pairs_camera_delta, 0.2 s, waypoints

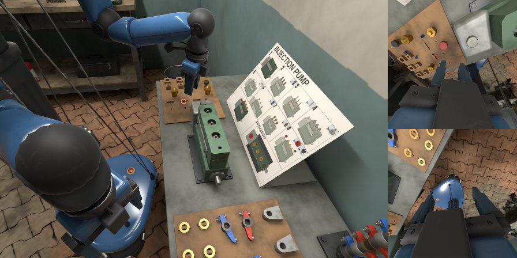R -148 181 383, -3 67 74, -56 61 -57, 94. L -9 -145 719, -13 61 79, -45 67 -59, 33. Base. Camera 590, 3 -67 -74

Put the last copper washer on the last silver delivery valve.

R: position x=+0 y=+0 z=+0 | L: position x=-3 y=-3 z=+8 rotation rx=+1.5 ry=+3.0 rz=+3.4 | base forward=+0 left=+0 turn_left=+0.0
